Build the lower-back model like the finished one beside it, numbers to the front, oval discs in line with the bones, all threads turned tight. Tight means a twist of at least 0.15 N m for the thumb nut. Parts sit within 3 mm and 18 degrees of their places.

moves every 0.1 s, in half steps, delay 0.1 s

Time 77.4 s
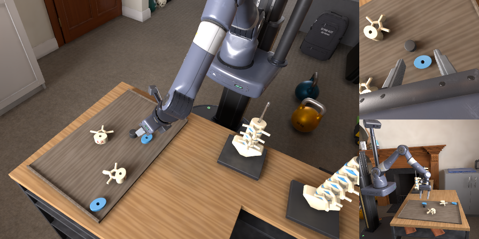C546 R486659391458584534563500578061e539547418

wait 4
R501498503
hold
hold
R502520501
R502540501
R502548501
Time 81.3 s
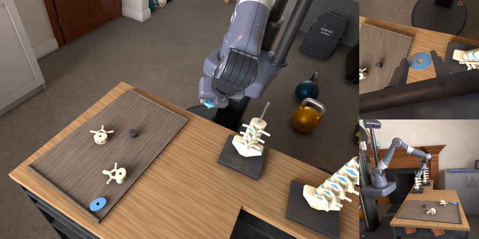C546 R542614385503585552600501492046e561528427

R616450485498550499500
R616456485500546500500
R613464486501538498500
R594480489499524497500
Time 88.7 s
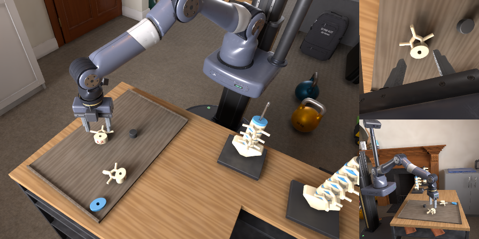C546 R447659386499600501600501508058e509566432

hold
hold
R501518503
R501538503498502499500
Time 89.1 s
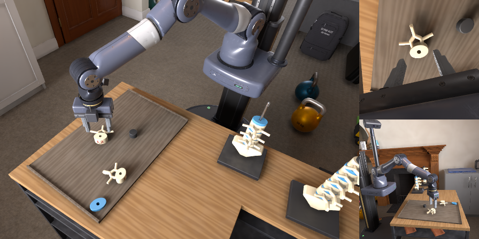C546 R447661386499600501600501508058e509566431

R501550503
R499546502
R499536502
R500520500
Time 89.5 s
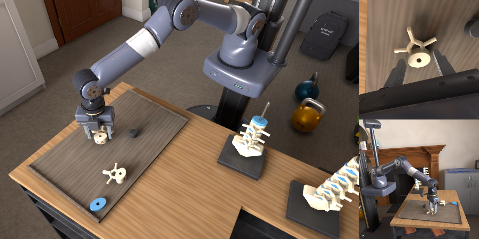C546 R447671386500600500600500507058e507573431

hold
hold
hold
R501498503500500500460
R501498503500500500460
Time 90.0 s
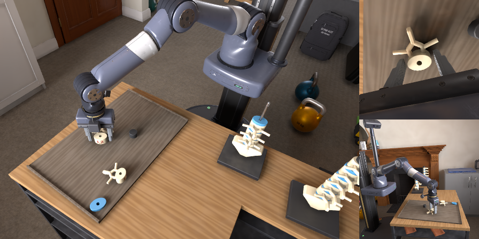C546 R447672386500600500600500507058e507573430

R502498501500500500460
R502498501500500500460
R502498501500500500490
R501498503500500500490
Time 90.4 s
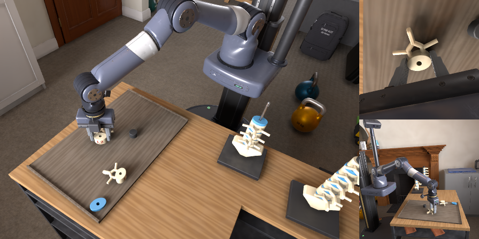C546 R447672386500600500600500507044e507573430

R502482501499500502490
R504452502
R518422499500492500500
R540402498500482500500
R558402497500470500500
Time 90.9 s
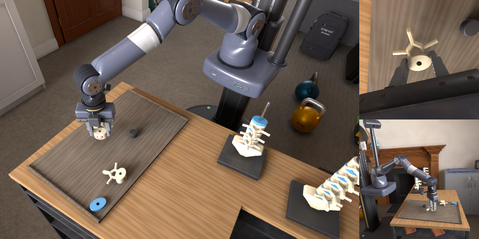C546 R450660386499600500599501511044e512560432

R568412499502456501500
R572430499503448499500
R575440498501444498500
R578450497501446498500
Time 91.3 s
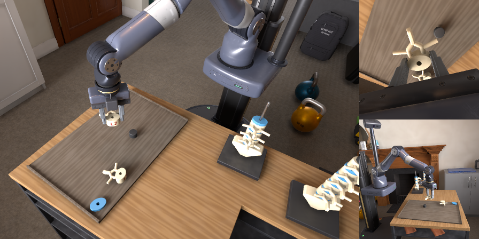C546 R465642385499600500590501544044e523543435

R580456498500446500500
R581458499500444500500
R582460497501444498500
R582462497501446498500
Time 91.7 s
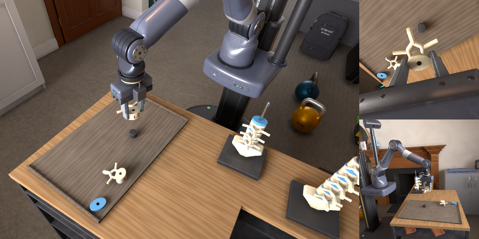C546 R482633384499600500564501577044e535532437

R584464498500446500500
R586464498500444500500
R583466499501444498500
R584466498501444498500
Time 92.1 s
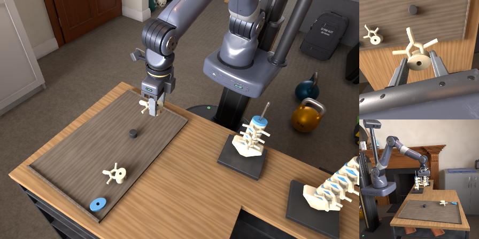C546 R500626383499600500527500596044e546523441

R584468498500446500500
R587470497500446500500
R586470498501446498500
R586470498501444498500
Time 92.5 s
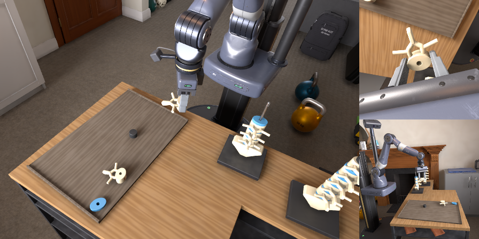C546 R519619382499600500486499599044e557517446

R584470498500446500500
R587470497500444500500
R586472498501444498500
R586472498501446498500
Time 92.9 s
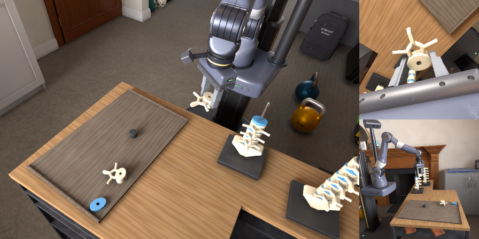C546 R537613381498600501446499584044e566514451

R586474498500446500500
R591474496500448500500
R605470496501450498500
R605474496499464497500
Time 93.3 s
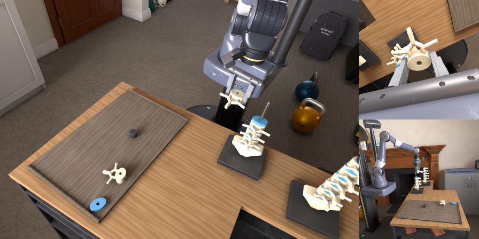C546 R557607380498600501417498556044e573511455

R597482497499478497500
R572494499501490498500
R538506499
R509510500
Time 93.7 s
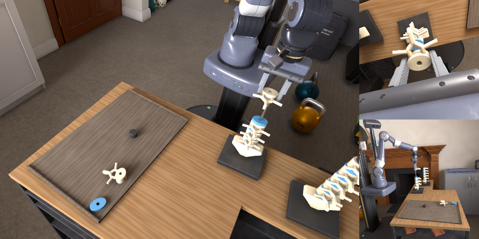C546 R576604379498600500410498543044e577511456

hold
hold
hold
hold
hold
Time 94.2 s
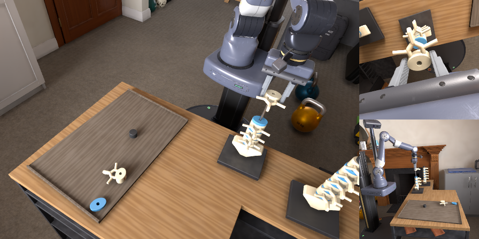C546 R576606379499600500410499543044e577511455

R497498503
hold
R497500503
hold
hold
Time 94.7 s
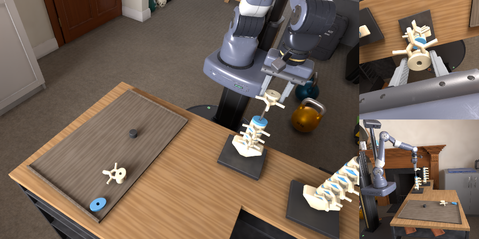C546 R576606379499600500410499543044e577511455

R499504502
R500510500498500499500
R500514500
R499516502
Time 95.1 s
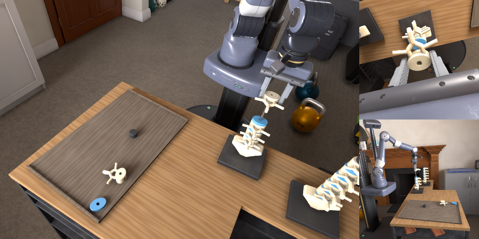C546 R576608379499600500410499543044e577511455

R499524502
R499536502
R499552502
R499562502
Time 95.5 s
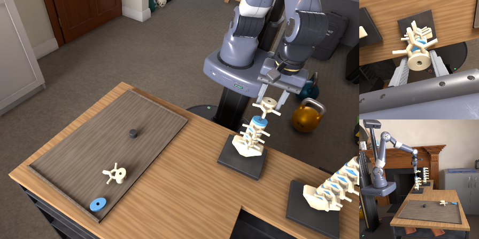C546 R576616379499600500410499543044e577513451

R499550502
R499532502
R499518502
R499512502
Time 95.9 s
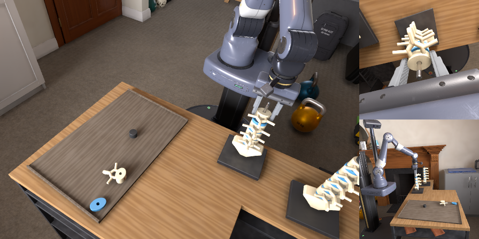C546 R576625379499600500410499543044e577515446

R499508502
R499506502
hold
hold
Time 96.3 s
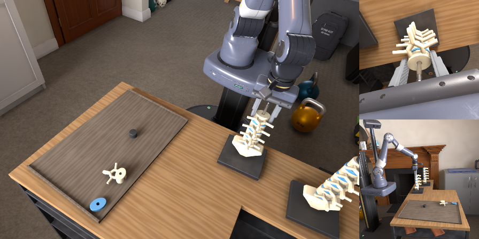C546 R576626379499600500410499543044e577515445

R499500502500500500515
hold
hold
R499498502
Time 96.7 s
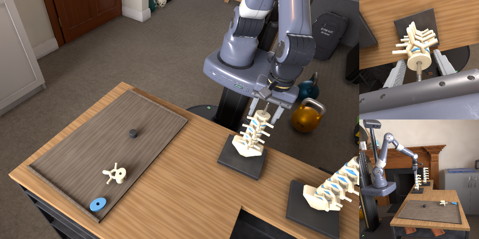C546 R576626379499600500410499543059e577515445

R499492502
R497468501
R494444499
R479442493
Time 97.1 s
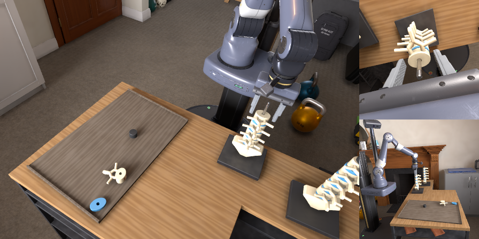C546 R575620379499600500410499543059e577514449

R459454484497500501500
R429476469495504502500
R403498457491508505489
R390516452488512508500
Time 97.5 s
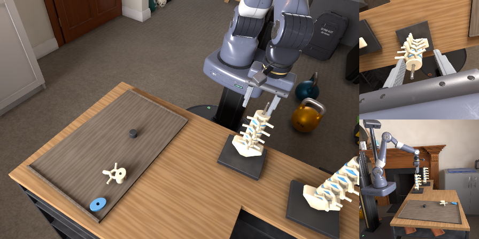C546 R561614373497600496411499546057e573514447

R386526450483516510500
R387532448479518513500
R389536449478518515500
R391538450480518515500
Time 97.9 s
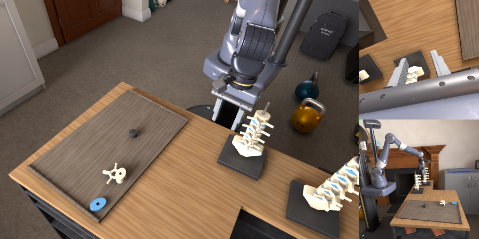C546 R537621362488598484418499557048e564519440

R388540451480518515500
R390542452479518517500
R392542453479518517500
R392544453481518518500
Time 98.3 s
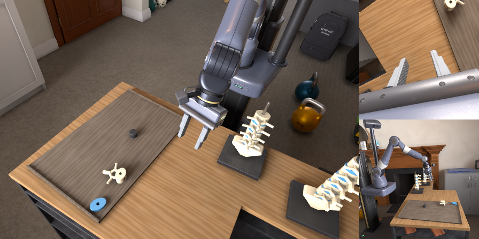C546 R513630351474593473426499567048e555527430

R392544453481518518500
R392544453483518519500
R394544453483518519500
R394544453482518521500
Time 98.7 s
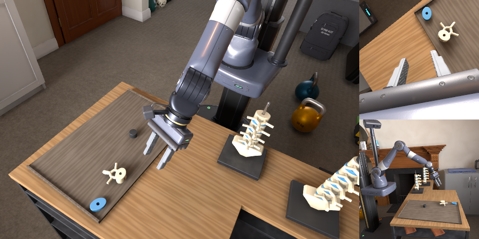C546 R489639340459585467436499577048e545540420

R395544456485518520500
R395548456486516518500
R397550455488514517500
R410550461493510512500
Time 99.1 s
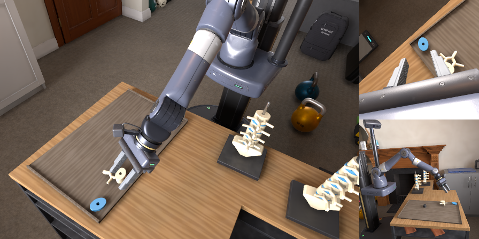C546 R467650331444576465446499584048e535559412

R425550467495504507500
R455538483
R484526493
R497510497
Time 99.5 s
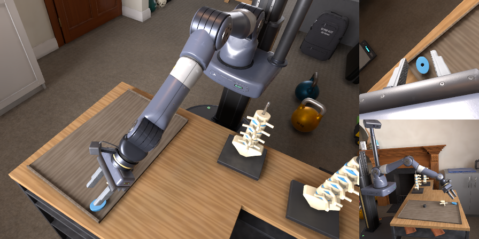C546 R456658326442573465448499585048e530574409

R500502500499500502500
R502500501
hold
R502502501
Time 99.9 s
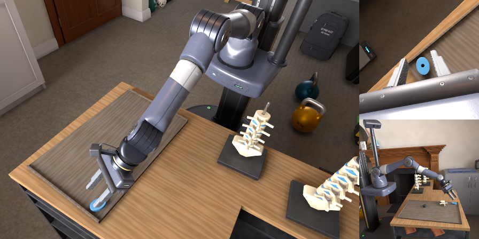C546 R456659326441573465448499585048e530575409

R502518501
R502536501498500499500
R502548501
R501546503
